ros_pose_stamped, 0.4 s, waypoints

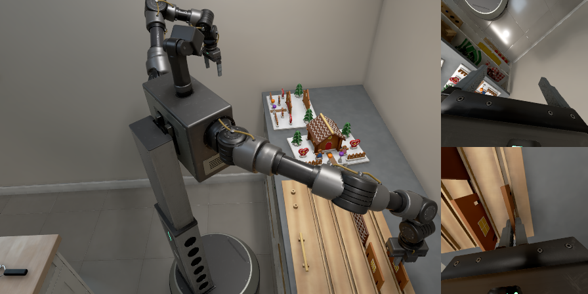R 396 -741 82, 0 -1 -100, 80 -60 1, 6. L 440 454 332, 0 0 -100, 0 100 0, 110. Base. Camera -343 -908 1189, 36 65 -67, 82 -56 -10
right_pose: {position: {x: 0.3961, y: -0.7412, z: 0.0824}, orientation: {x: 0.894, y: 0.448, z: 0.000, w: 0.004}}
right_gripper: {position: 0.0061}
left_pose: {position: {x: 0.4405, y: 0.4539, z: 0.3321}, orientation: {x: 0.000, y: 1.000, z: 0.000, w: 0.000}}
left_gripper: {position: 0.1100}
base: {forward: 0.0000, left: 0.0000, turn_left: 0.000}

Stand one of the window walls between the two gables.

right_pose: {position: {x: 0.3963, y: -0.7414, z: 0.1108}, orientation: {x: 0.894, y: 0.449, z: 0.000, w: 0.005}}
right_gripper: {position: 0.0038}
left_pose: {position: {x: 0.4406, y: 0.4539, z: 0.3321}, orientation: {x: 0.000, y: 1.000, z: 0.000, w: 0.000}}
